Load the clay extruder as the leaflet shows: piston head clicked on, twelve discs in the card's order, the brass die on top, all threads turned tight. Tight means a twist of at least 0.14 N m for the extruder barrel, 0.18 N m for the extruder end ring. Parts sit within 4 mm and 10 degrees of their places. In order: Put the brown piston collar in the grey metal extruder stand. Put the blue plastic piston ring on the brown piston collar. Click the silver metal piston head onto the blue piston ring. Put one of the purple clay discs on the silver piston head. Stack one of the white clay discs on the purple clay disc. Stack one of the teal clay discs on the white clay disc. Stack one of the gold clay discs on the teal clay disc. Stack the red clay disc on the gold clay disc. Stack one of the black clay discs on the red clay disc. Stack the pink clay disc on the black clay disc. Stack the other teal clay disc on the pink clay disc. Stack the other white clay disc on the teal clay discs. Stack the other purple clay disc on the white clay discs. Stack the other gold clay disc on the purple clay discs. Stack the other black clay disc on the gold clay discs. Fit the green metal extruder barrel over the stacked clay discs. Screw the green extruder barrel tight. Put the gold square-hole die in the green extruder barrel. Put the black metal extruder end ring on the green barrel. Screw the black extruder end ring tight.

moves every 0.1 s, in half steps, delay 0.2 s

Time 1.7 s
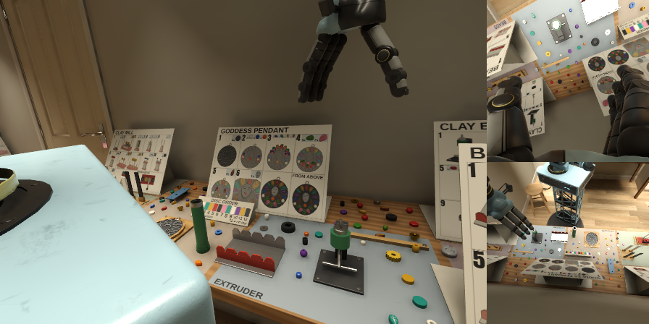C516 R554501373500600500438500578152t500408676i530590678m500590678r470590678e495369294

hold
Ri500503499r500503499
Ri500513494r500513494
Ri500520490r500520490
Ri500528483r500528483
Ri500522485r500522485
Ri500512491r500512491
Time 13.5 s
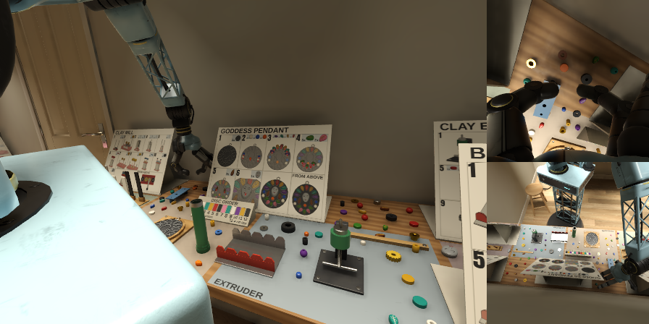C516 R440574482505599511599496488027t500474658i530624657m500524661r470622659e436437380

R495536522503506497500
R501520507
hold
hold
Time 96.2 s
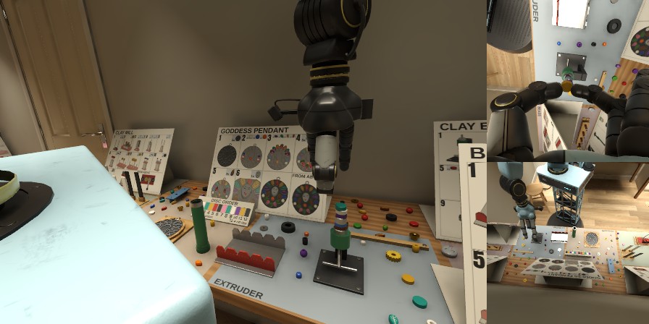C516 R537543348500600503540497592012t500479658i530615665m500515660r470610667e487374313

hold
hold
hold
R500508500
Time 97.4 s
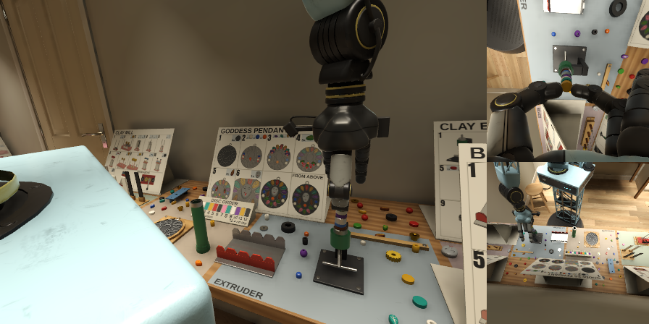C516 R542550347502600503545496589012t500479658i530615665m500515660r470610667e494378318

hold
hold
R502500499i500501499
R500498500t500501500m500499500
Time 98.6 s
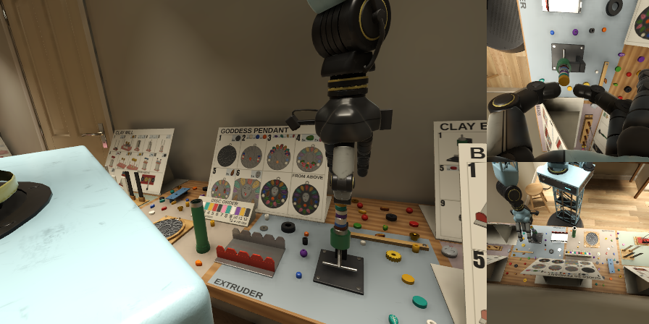C516 R544547349502600503544496590021t500476658i530618662m500520660r470615664e493377317

R592546554499488496500m500501500e557558559
R597554557501488494500
R601556559501488494500
R601558559501486494500
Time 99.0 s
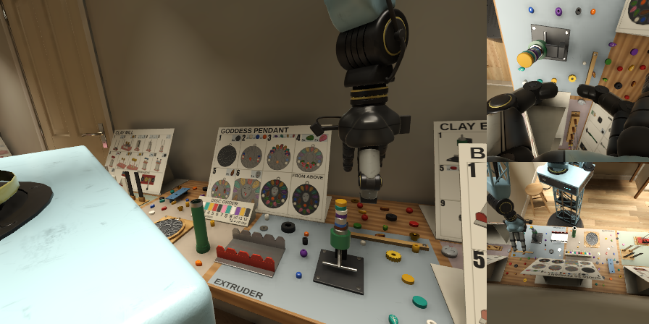C516 R560553358504600502537497593030t500472658i530624657m500525660r470624658e503386327

R602560561502486493500
R601562559502488493500
R596560556502488493500
R587556552502488493500
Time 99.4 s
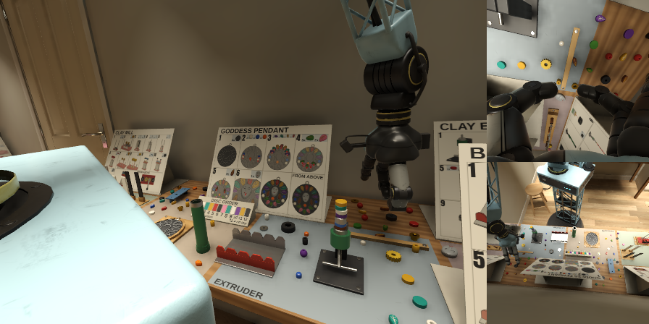C516 R581565371506600502528497596030t500472658i530624657m500525660r470624657e517402337

R575548544502490493500
R561542535502494493500e530560524
R543534527502496496500e521546519
R528526518502496496500
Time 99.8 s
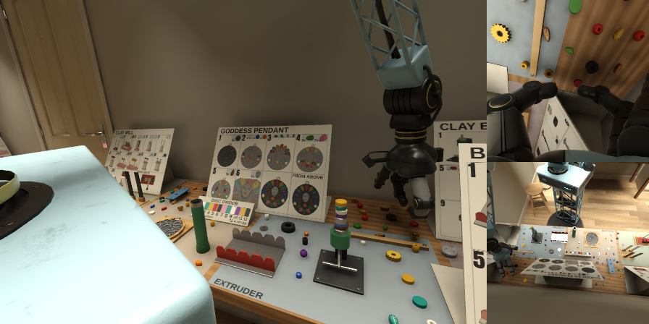C516 R599577381509600502521496598030t500472658i530624657m500525660r470624657e528419344

R515512506
hold
R500498500
hold
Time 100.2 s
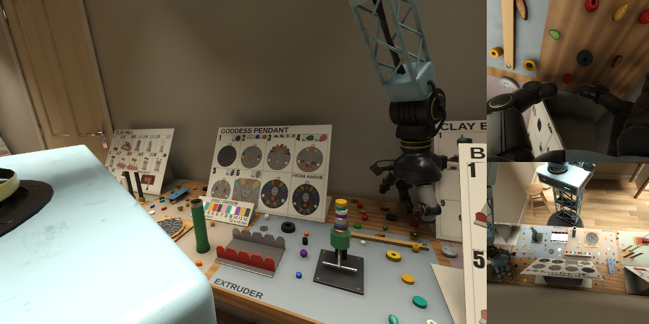C516 R606583385511599503518495598030t500472658i530624657m500525660r470624657e532426347

hold
R500504500500498497500
R501510502501496494500
R501514502502494493500
R501512502502494493500
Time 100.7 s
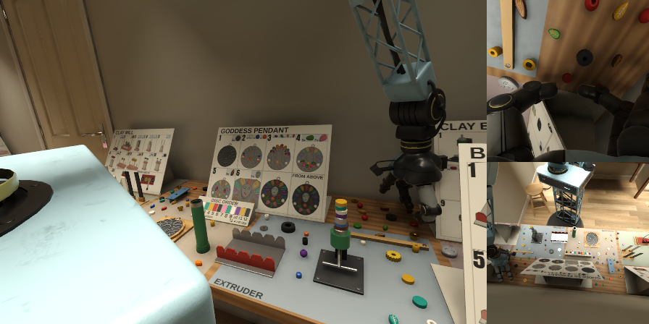C516 R606583385512599503518495598030t500472658i530624657m500525660r470624657e532426347

R500510500
R498510501
R500512500
R500512500
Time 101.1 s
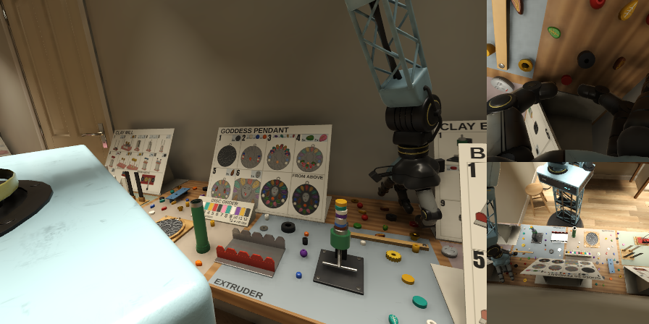C516 R606586386516599505514493599030t500472658i530624657m500525660r470624657e532427347

R500512500
R500512500
R500512500
R500510500
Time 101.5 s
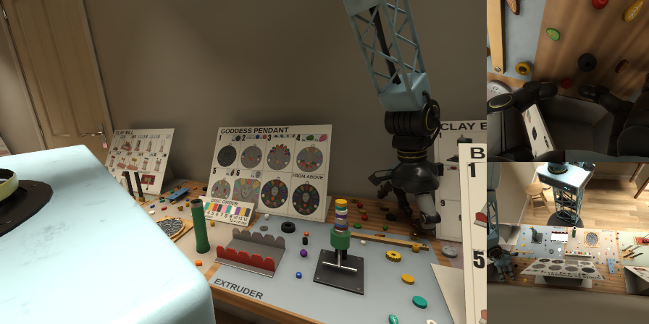C516 R606588386516599505514493599030t500472658i530624657m500525660r470624657e532429348

R500506500
hold
R499500498
hold
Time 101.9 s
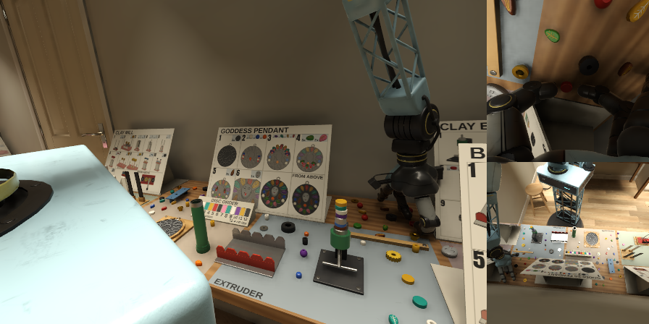C516 R606590386516599505514493599030t500472658i530624657m500525660r470624657e533430348

R500500500t500502500m500498500
Rt500506500m500495500
Rm500495500
Rm500495500
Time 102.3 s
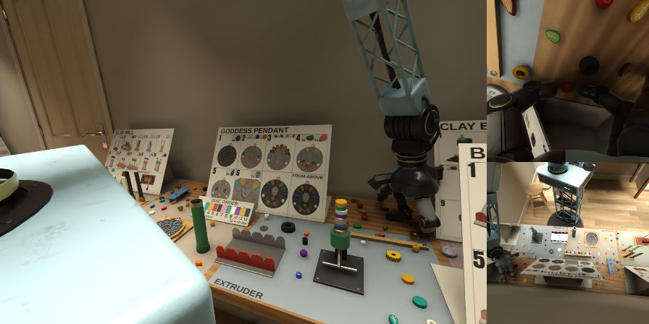C516 R606590386516599505514493599030t500472658i530624657m500525660r470624657e533430348

Rt500503500m500495500
Rt500503500m500495500
Rt500503500m500494500
Rt500504500m500494500
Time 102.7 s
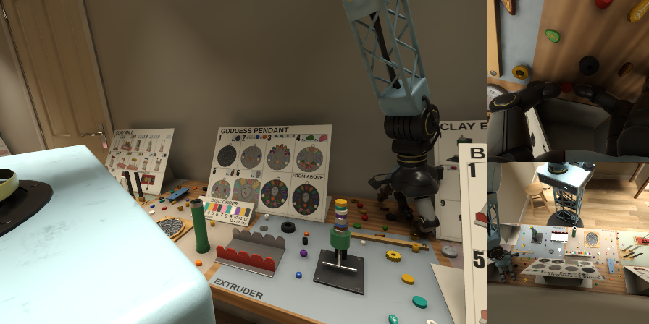C516 R606590386516599505514493599018t500477658i530624657m500519660r470624657e533430348

Rt500500499m500499499
Rt500501499i500497502m500497498r500497502
Rt500501498i500494505r500493506
Rt500502499i500493506m500496499r500493506
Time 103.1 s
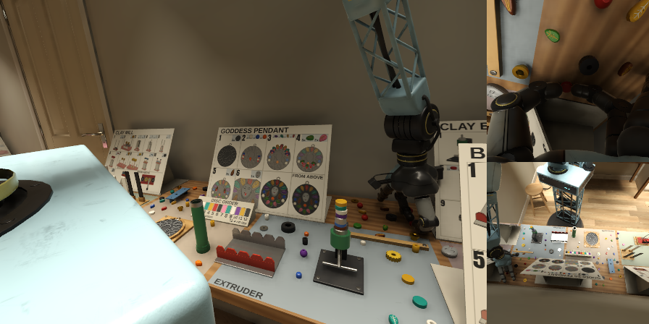C516 R606590386516599505514493599012t500479659i530624657m500515661r470624657e533430348

R500498500i500493505r500494505
R499486498i500493505r500493505
R493468495i500495504
R477448485499504498500i500496503m500497498r500495503
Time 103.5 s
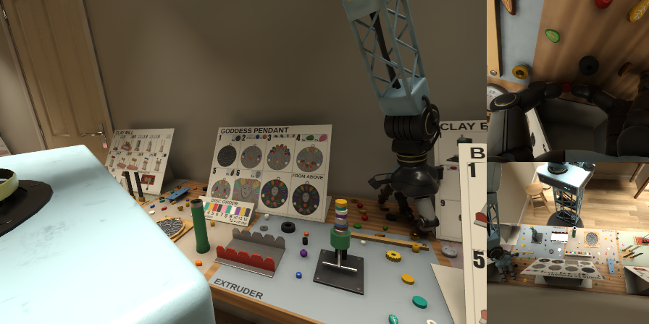C516 R606590386516599505514493599012t500479658i530617663m500515660r470617663e533430348

R457436476499506498500
R434428464500510500500
R418422451498512501500
R409422443498512501500
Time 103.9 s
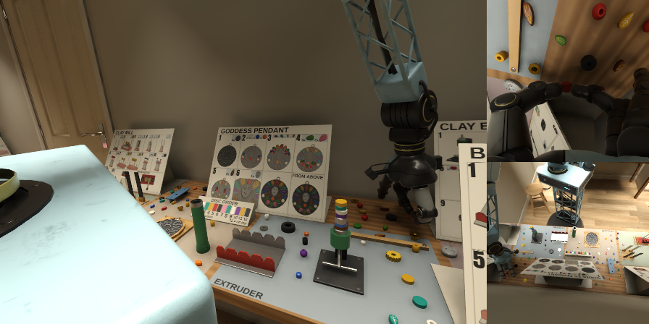C516 R602581383517598504516493598012t500479658i530611667m500514661r470611667e528421346

R403424446498514501500e413412476
R403426443497514503500
R400428442497514503500
R399430441497514503500
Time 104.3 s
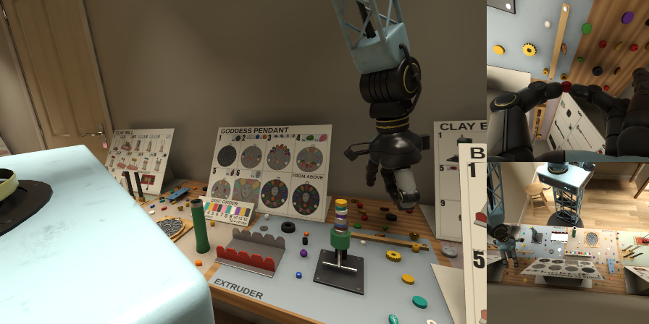C516 R584565372517598503525492597012t500479658i530610668m500514660r470610667e513401340

R398434439497514503500
R400442443497514503500
R404450444496514501500
R418464451496512501500
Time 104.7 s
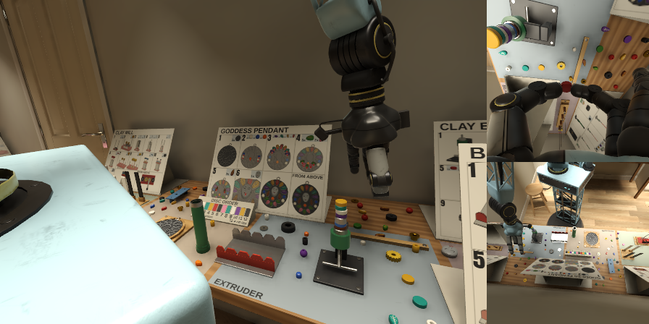C516 R563550360517599501534493594012t500479658i530610668m500514660r470610667e494385331

R430478459497510503500
R453498472497508503500
R472512482
R486514493498502501500
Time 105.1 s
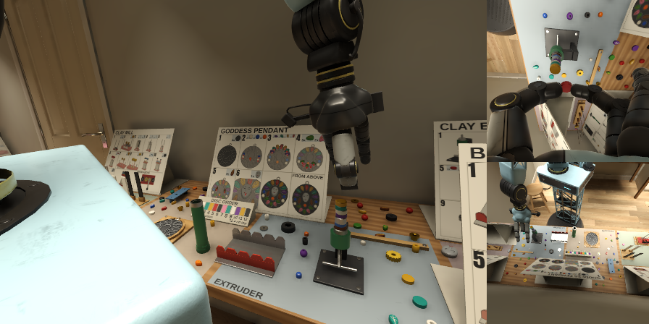C516 R545542350517599499542494591012t500479658i530610668m500514660r470610667e479376322

hold
hold
R500500500
R500502500
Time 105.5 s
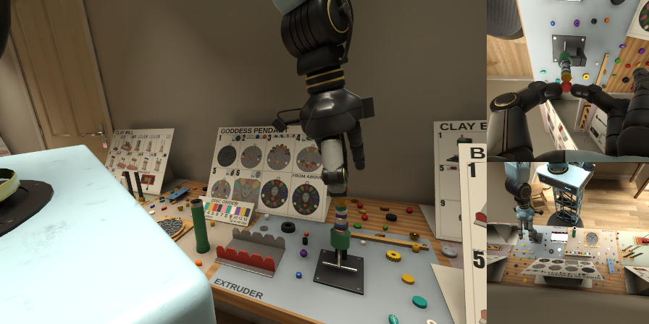C516 R541544347516599498544495590012t500479658i530610668m500514660r470610667e478375323

R500508500
R498514501
R500518503
R501516502
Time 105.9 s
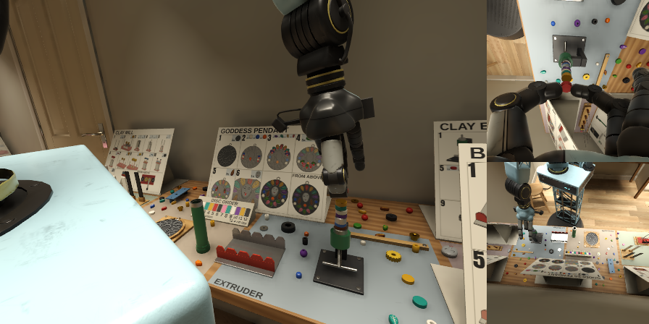C516 R541544347516599498544495590012t500479658i530610668m500514660r470610667e478376323

R500512500
R500510500
R500506500
R500504500
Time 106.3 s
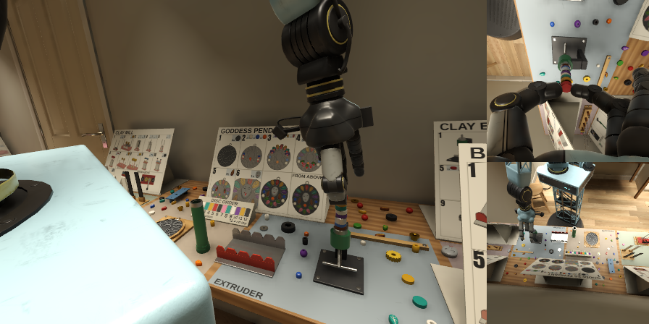C516 R541548348516599498544495590012t500479658i530610668m500514660r470610667e480378326

hold
hold
hold
hold
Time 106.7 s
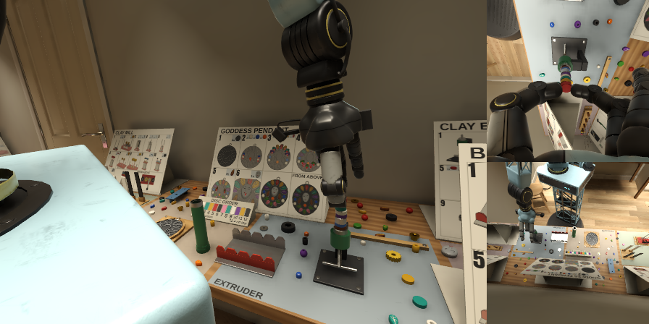C516 R541549348516599498544495590012t500479658i530610668m500514660r470610667e481378326

hold
Rt500501500m500498499
Rt500499500m500499500
R502498499m500501500
R500496500t500499500
R496486501t500498500m500502500e482496497
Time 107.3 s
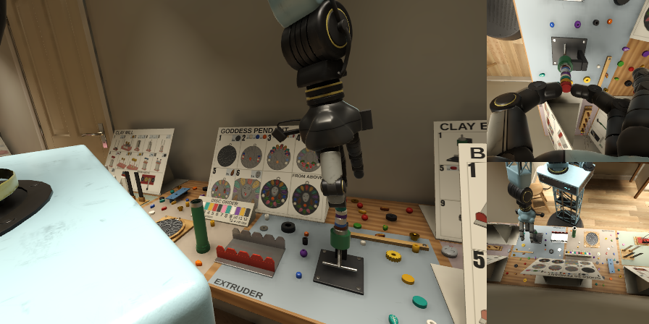C516 R541549348516599498544495590012t500479658i530610668m500514660r470610667e481378326

R488476505500498500500t500496500i500506496m500506500r500506496
R467476514500490500500t500493500i500510493m500509500r500510493
R445482525500484500500i500511492m500509500r500510493
R417492538500478503500t500497500i500508493r500508494
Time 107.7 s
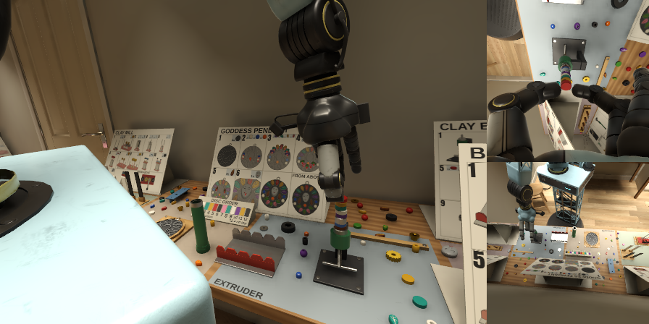C516 R539545348516599498543495590018t500476658i530613666m500518660r470613666e478377325

R396500544500472503500r500505496
R385508549501468504500i500503497r500503497
R380510553501468504500i500503497
R379514554501468504500i500503497
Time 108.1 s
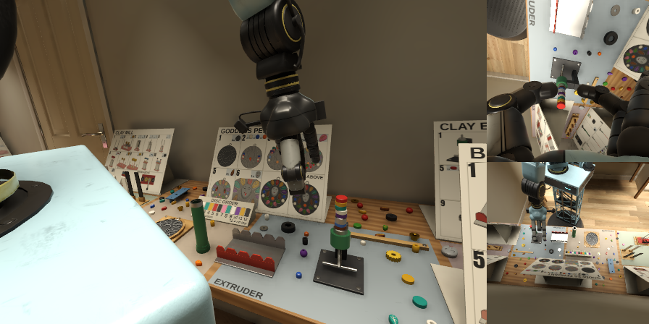C516 R521544356515599501526495596030t500472658i530620661m500525660r470623658e469374322

R379514554501466504500i500503497r500501499
R380516553499466506500i500503497
R379516554499466506500i500503497
R379518554499468506500i500503497e455514521
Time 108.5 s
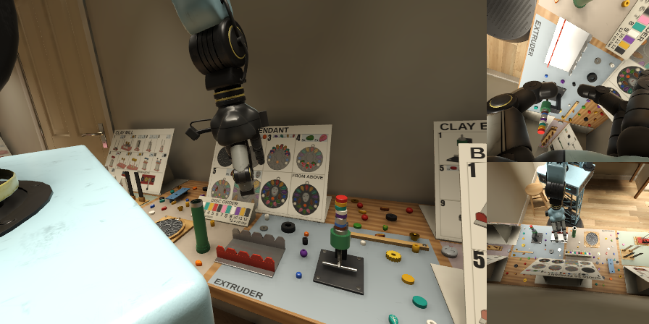C516 R496547367512599504503496600030t500472658i530619662m500525660r470624657e459374323

R379520554501468504500i500503497
R380520553501468504500i500504497
R379522554499466506500
R379522554499466506500
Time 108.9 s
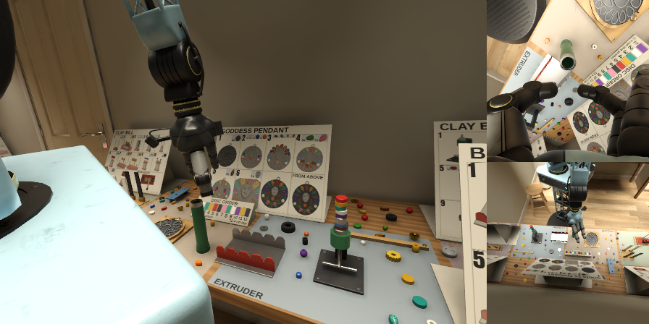C516 R467551380508599506476496597030t500472658i530616664m500525660r470624657e446378329

R381524554499468506500i500505496
R381524554499468506500i500505496
R381526554499468506500i500504496
R381528554498468504500
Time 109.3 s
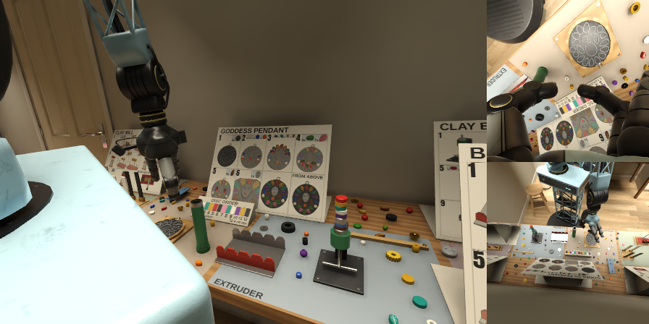C516 R442556391504600506454497589030t500472658i530622659m500525660r470624657e437383336

R383528553498466504500i500503497e451540538
R381530554498466504500i500503497e451544538
R383534553500468503500
R383538553500468503500
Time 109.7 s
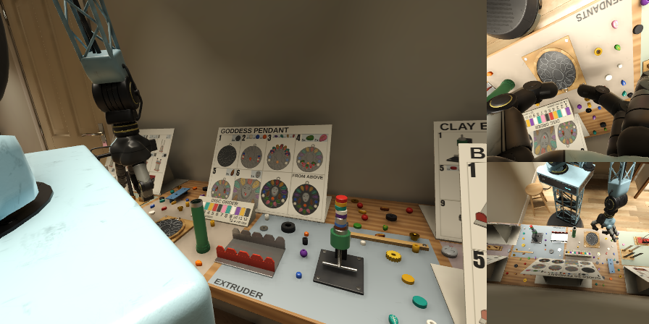C516 R420562401501600505436497577030t500472658i530621660m500525660r470624657e429389342

R384540552498470504500
R393544547498472504500i500503497
R406546544500474503500
R423548536501478504500
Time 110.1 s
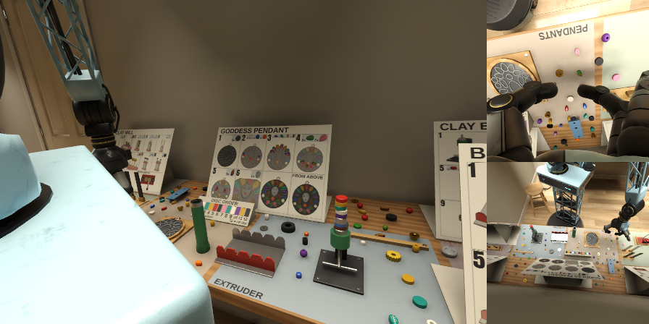C516 R396570411499600502421498561030t500472658i530621661m500525660r470624657e418401350

R444546526500484503500i500503497
R469540516501490502500
R484532508501496502500i500503497
Ri500506495
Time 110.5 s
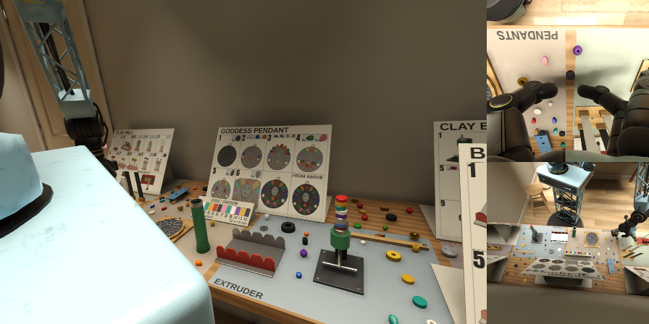C516 R380581418498600501412498548030t500472658i530619662m500525660r470624657e410415359

R501506502
Ri500505496
Ri500503497
R502496499500498500500
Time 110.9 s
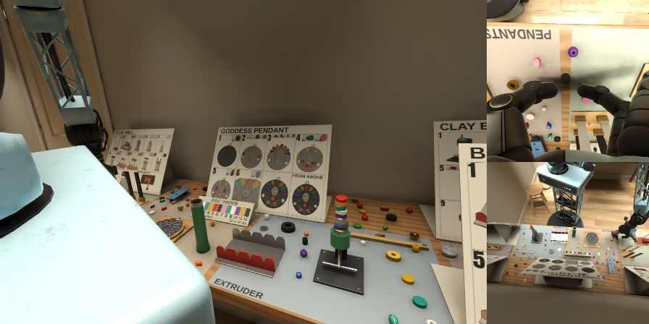C516 R379583419497600501412497548030t500472658i530623659m500525660r470624657e410417361

R502486499500492500500
R500476500500486500500
R499476498500472500500e513484494
R500482497500458500500e520490502
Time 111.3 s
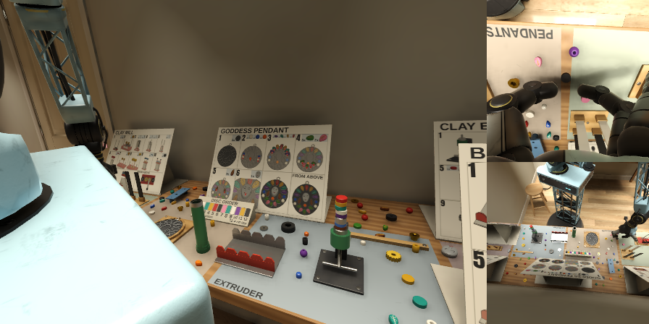C516 R380581419497600501411497545030t500472658i530624657m500525660r470624657e411416360

R502490499500446500500e529496510
R502498499500438500500e534502516
R500506497500436500500
R499508498500440500500
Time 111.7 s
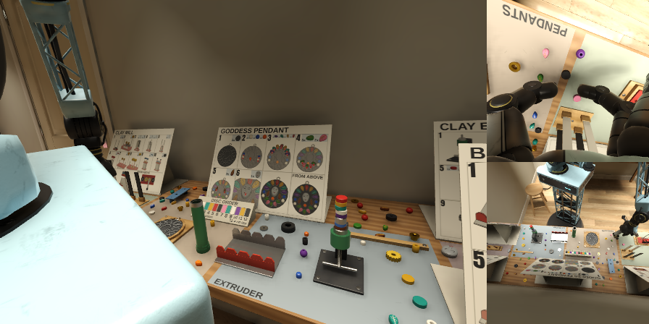C516 R380578418497600501401497514030t500472658i530625657m500525660r470624657e415414360

R502510499500450500500
R502514499500458500500
R499518498500470500500
R500516500500480500500
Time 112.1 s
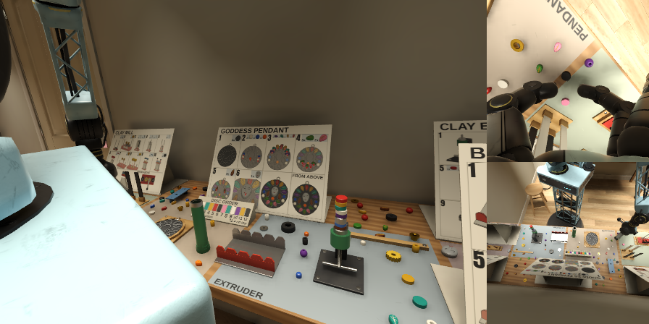C516 R379581418497600499405497470030t500472658i530625657m500525660r470624657e422416365

R500510500500490500500
hold
hold
hold
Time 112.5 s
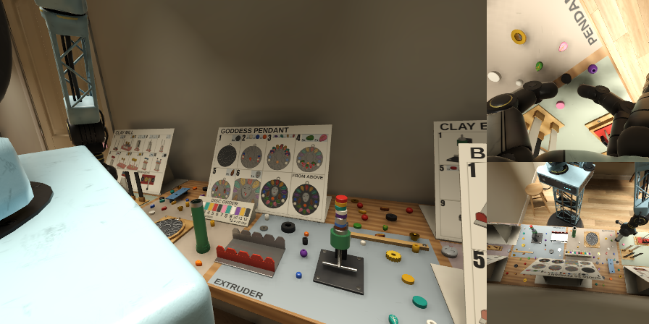C516 R379583418497600499408497460030t500472658i530625657m500525660r470624657e423418367

R500502497
R500506497
R499510498
R500512500
R500512500
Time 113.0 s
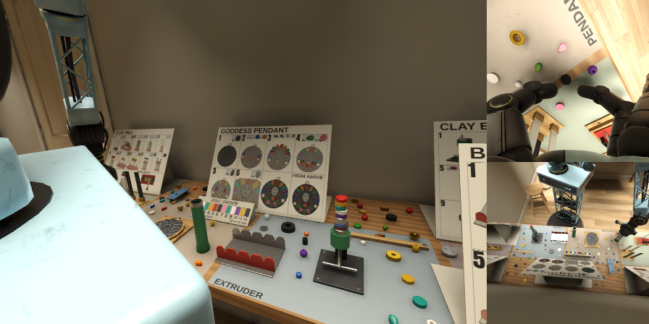C516 R379584418497600499408497461030t500472658i530625657m500525660r470624657e423419367

R500510500
R500510500
R500510500
R502512499
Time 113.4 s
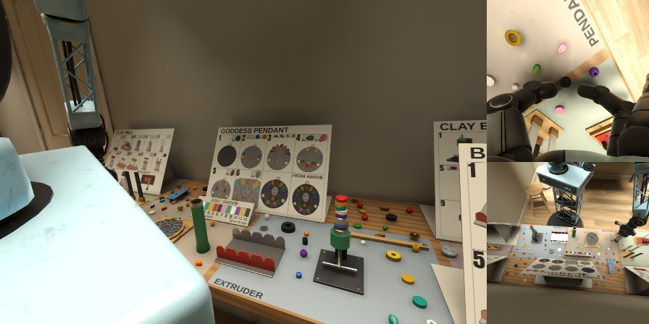C516 R379586418497600499408497461030t500472658i530625657m500525660r470624657e422421368

R502512499
R500512500
R500510500
R500508500
